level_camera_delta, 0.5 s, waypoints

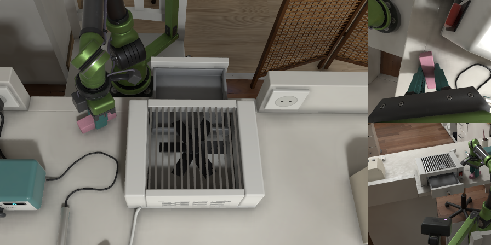R -162 823 417, -8 100 -5, 54 0 -84, 25. Camera 842, 5 89 44, 100 -5 0

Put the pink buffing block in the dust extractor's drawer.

R500453500500500500497
